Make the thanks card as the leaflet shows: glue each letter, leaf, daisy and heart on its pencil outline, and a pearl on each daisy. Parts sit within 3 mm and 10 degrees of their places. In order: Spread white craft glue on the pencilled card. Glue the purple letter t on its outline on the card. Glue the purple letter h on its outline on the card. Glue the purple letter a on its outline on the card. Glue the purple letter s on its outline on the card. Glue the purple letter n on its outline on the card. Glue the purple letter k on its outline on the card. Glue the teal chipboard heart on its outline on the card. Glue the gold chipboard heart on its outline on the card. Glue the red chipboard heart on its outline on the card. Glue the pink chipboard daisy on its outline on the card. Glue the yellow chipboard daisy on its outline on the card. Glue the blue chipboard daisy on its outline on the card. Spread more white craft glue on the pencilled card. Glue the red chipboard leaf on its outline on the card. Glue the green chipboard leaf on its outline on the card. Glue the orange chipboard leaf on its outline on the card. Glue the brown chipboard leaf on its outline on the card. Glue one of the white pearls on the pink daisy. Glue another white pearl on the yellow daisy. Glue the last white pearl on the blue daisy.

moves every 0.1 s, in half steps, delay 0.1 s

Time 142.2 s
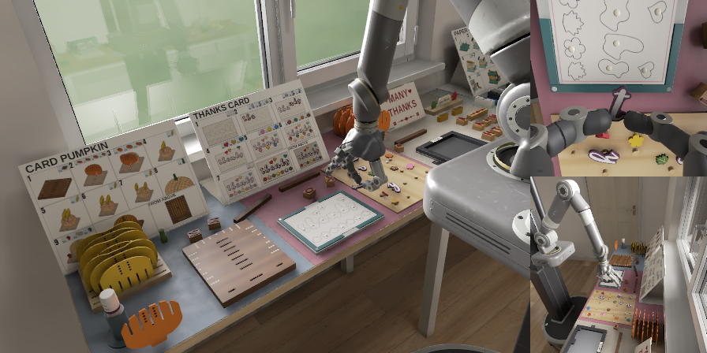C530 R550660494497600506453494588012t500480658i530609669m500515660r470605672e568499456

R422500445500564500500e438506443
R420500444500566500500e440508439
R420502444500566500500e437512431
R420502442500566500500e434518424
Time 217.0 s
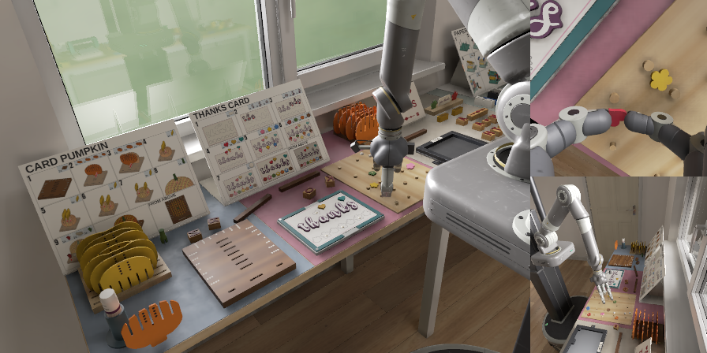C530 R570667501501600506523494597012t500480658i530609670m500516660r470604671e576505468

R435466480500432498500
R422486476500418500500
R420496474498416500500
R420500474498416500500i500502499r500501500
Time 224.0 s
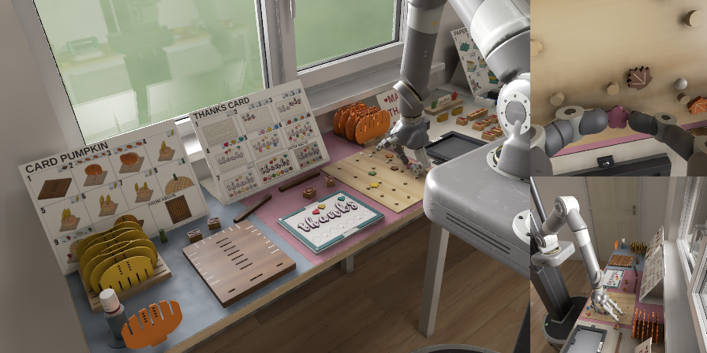C530 R599673538510598517463487592019t500478658i530624657m500520660r470624657e589516482

Rt500500499i500498502m500496498r500498502
Rt500501498i500493506m500495497r500493506
Rt500502498
Rt500504498i500492506m500495498r500492506
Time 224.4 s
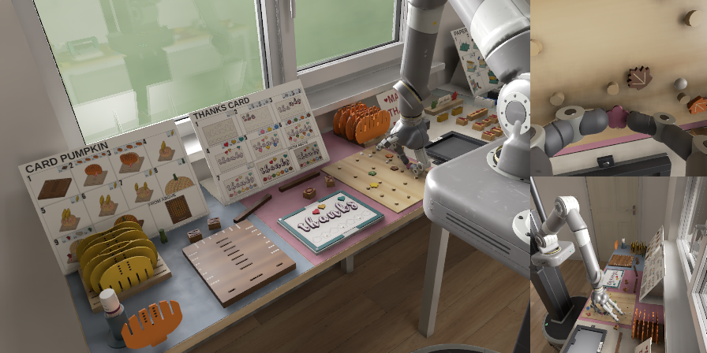C530 R599673538510598517463487592018t500477658i530623659m500518660r470623659e589516482

Ri500492506r500492506
Ri500492506r500492506
R500498500i500492505r500492505
R500486500t500503498i500492505r500492505
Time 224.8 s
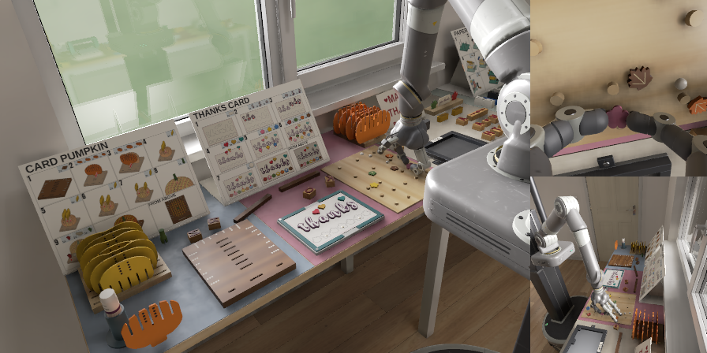C530 R599673538510598517463487592018t500477658i530613666m500518660r470613666e589516482

R498470498r500493504
R486452486500506500500i500495503m500496498r500494503
R470444470498516500500t500503499r500497502
R445454447496528502500i500498501
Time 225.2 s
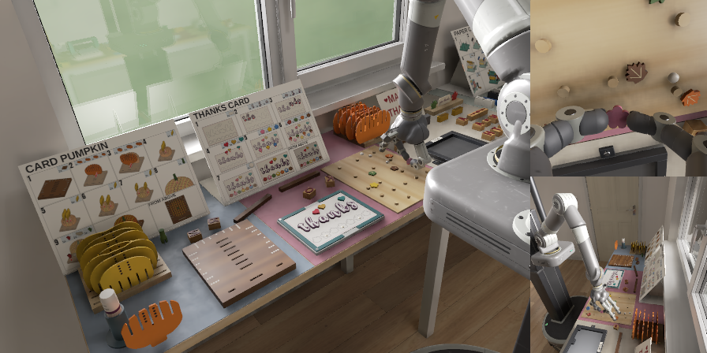C530 R598667536510598517465487593018t500477658i530605671m500518660r470604671e589511479

R426472427496538502500
R417488416496544502500
R412496414497546504500i500501499r500501499
R412500414497546504500
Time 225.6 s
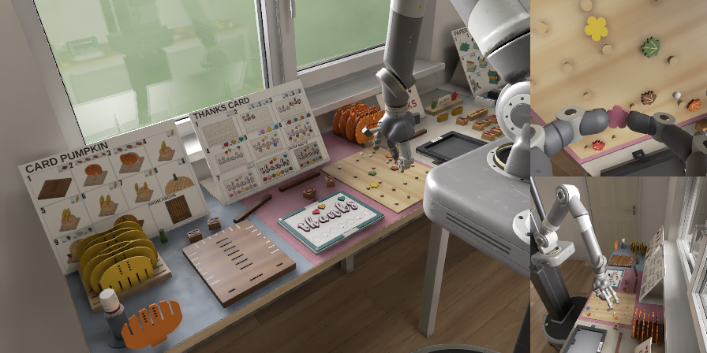C530 R583660522512599512491489599018t500477658i530603672m500518660r470603672e575504467

R414502412497546504500
R414502412499544506500
R414500412499544506500
R414500412499544506500
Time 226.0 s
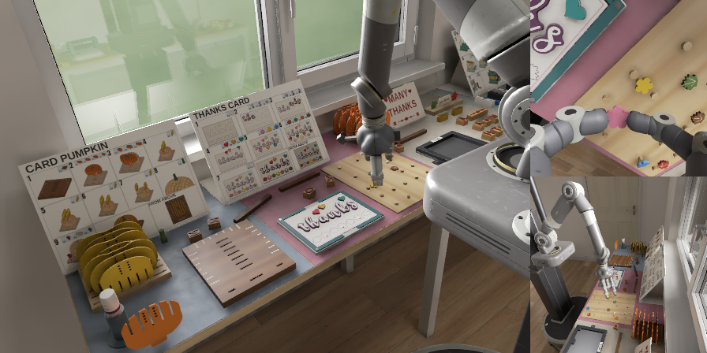C530 R563660502511599507527490596018t500477658i530604671m500518660r470604671e561502454

R414500412499544506500
R414500412501544506500
R414500414501544506500
R416502414501544504500
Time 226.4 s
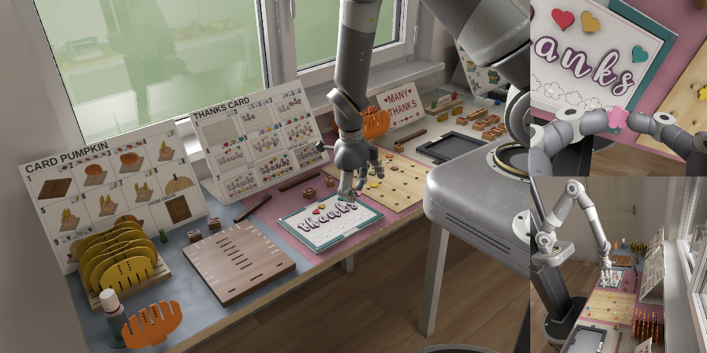C530 R544660483509600504558492581018t500477658i530604671m500518660r470604671e550502439

R417508416501544506500
R428522427501538506500
R444534443501528504500
R468540468500516502500
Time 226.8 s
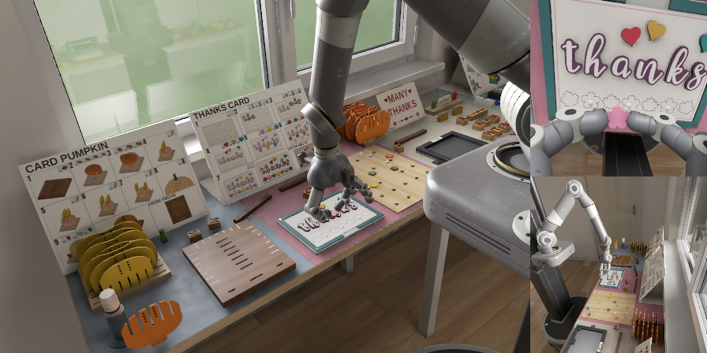C530 R526662465506600503582493558018t500477658i530604671m500518660r470604671e540505423

R486536486500506502500
R498522496
hold
hold
